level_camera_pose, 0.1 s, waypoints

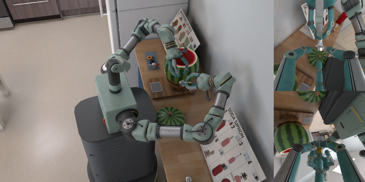R 251 1163 1038, -64 59 49, -73 -67 -15, 9, tips 0 -12 146, 11 6 146, -12 7 146. L 208 1151 1100, 29 67 -68, -32 -60 -73, 46, tips 0 31 147, 27 -15 147, -27 -16 147. Base. Camera 2286, -2 76 65, 100 3 0
R563791510436559549427433485009t500500500i500500500m500500500 L552788525529567432468440427046t500500500i500500500m500500500 B500500500

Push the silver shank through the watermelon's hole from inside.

R563791510436560548427433485008t499520489i477487483m525483481 L553790522529568432468440427046m499500500
